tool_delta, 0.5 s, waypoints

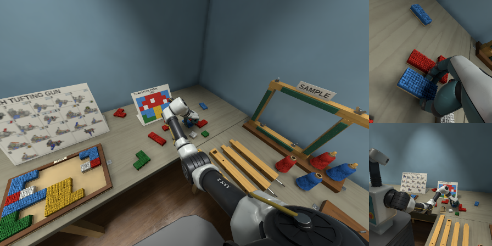R 61 563 585, 0 100 0, 79 0 61, 34, tips 15 22 124, 24 71 125, 6 71 125, -10 40 62, -21 39 56. Base. Head -26 38. Camera 600, 3 69 72, 100 -5 0

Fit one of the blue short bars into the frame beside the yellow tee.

R504478455500500475485t502516496i499491498m500492498r500500496l500501496 B500500500
